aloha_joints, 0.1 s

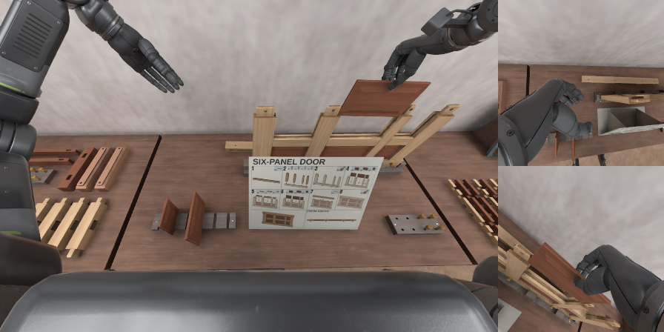R joints 103 68 -80 94 80 -75 17, 518 -397 425, 5 -7 -100, 99 13 4, 4, tips 15 36 124, 22 55 125, 4 55 125, -13 53 122, -27 52 109. L joints 87 45 -56 80 97 -97 72, 509 198 438, -35 -67 -65, -78 -18 61, 50, tips 15 -14 125, 21 -79 126, 4 -79 126, -12 -80 122, -27 -82 109. Torso joints 389. Base. Head 0 55. Camera 64 -1 672, 57 0 -82, 0 -100 0
[1.516, 0.781, -0.973, 1.389, 1.686, -1.697, 1.250, 0.52, 0.015, -0.014, 0.125, 0.021, -0.079, 0.126, 0.004, -0.079, 0.126, -0.012, -0.080, 0.122, -0.027, -0.082, 0.109, 1.796, 1.189, -1.403, 1.632, 1.397, -1.311, 0.303, 0.04, 0.015, 0.036, 0.124, 0.022, 0.055, 0.125, 0.004, 0.055, 0.125, -0.013, 0.053, 0.122, -0.027, 0.052, 0.109, 0.389, 0.000, 0.000, 0.000, -0.001, 0.958]

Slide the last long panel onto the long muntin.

[1.516, 0.781, -0.972, 1.389, 1.686, -1.697, 1.250, 0.52, 0.015, -0.014, 0.125, 0.021, -0.079, 0.126, 0.004, -0.079, 0.125, -0.012, -0.080, 0.122, -0.027, -0.082, 0.109, 1.785, 1.191, -1.407, 1.644, 1.385, -1.303, 0.312, 0.00, 0.013, 0.054, 0.118, 0.021, 0.044, 0.120, 0.004, 0.052, 0.123, -0.012, 0.050, 0.120, -0.027, 0.053, 0.109, 0.389, 0.000, 0.000, 0.000, -0.001, 0.958]
